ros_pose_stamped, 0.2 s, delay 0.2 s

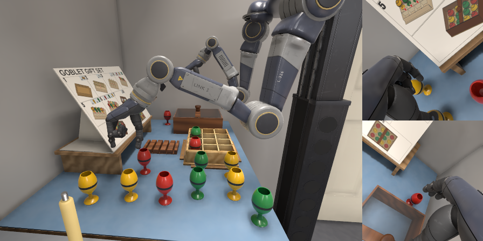R 383 -276 253, 0 0 -100, 100 0 0, 96, tips 15 -12 123, 21 106 124, 4 106 125, -13 107 122, -28 104 102. L 548 262 143, 0 14 -99, -100 5 0, 40, tips 15 -9 124, 15 -85 126, 7 -43 74, -10 -40 66, -21 -39 59. Base. Camera 340 719 364, 9 -95 -30, -100 -9 -1
right_pose: {position: {x: 0.3835, y: -0.2765, z: 0.2532}, orientation: {x: 0.707, y: 0.707, z: -0.002, w: 0.000}}
right_gripper: {position: 0.0960}
right_thumb: {thumb_x: 0.0149, thumb_y: -0.0120, thumb_z: 0.1231}
right_index: {index_x: 0.0211, index_y: 0.1056, index_z: 0.1242}
right_middle: {middle_x: 0.0039, middle_y: 0.1063, middle_z: 0.1253}
right_ring: {ring_x: -0.0125, ring_y: 0.1067, ring_z: 0.1216}
right_little: {little_x: -0.0282, little_y: 0.1044, little_z: 0.1022}
left_pose: {position: {x: 0.5484, y: 0.2622, z: 0.1431}, orientation: {x: -0.688, y: 0.722, z: 0.048, w: 0.048}}
left_gripper: {position: 0.0399}
left_thumb: {thumb_x: 0.0154, thumb_y: -0.0091, thumb_z: 0.1245}
left_index: {index_x: 0.0149, index_y: -0.0845, index_z: 0.1257}
left_middle: {middle_x: 0.0065, middle_y: -0.0434, middle_z: 0.0741}
left_ring: {ring_x: -0.0100, ring_y: -0.0403, ring_z: 0.0660}
left_little: {little_x: -0.0212, little_y: -0.0393, little_z: 0.0592}
base: {forward: 0.0000, left: 0.0000, turn_left: 0.000}

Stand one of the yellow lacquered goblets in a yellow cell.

left_pose: {position: {x: 0.6170, y: 0.3215, z: 0.1417}, orientation: {x: -0.773, y: 0.630, z: 0.054, w: 0.043}}
left_thumb: {thumb_x: 0.0153, thumb_y: -0.0092, thumb_z: 0.1245}
left_index: {index_x: 0.0150, index_y: -0.0847, index_z: 0.1257}
left_middle: {middle_x: 0.0066, middle_y: -0.0434, middle_z: 0.0735}
left_ring: {ring_x: -0.0100, ring_y: -0.0404, ring_z: 0.0658}
left_little: {little_x: -0.0210, little_y: -0.0393, little_z: 0.0593}
base: {forward: -0.0001, left: 0.0000, turn_left: 0.000}
